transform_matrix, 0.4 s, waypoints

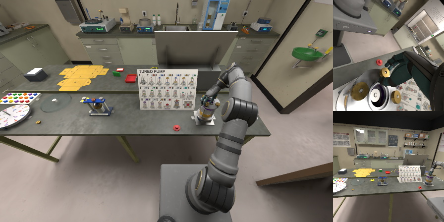R 490 -89 199, -2 5 -100, -39 92 5, 33, tips 13 17 105, 20 62 105, 5 62 105. Base. Head 0 50. Camera 18 158 687, 64 0 -77, 0 -100 0
matrix: -0.919 -0.394 -0.022 0.490 -0.395 0.918 0.047 -0.089 0.002 0.052 -0.999 0.199; gripper: 0.033; thumb: 0.013 0.017 0.105; index: 0.020 0.062 0.105; middle: 0.005 0.062 0.105
base: 0.000 0.000 0.000
head: 0.001 0.872

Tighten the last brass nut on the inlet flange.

matrix: -0.915 -0.402 -0.022 0.490 -0.403 0.914 0.044 -0.089 0.003 0.049 -0.999 0.199; gripper: 0.026; thumb: 0.013 0.022 0.105; index: 0.020 0.058 0.105; middle: 0.005 0.058 0.105
head: 0.012 0.872
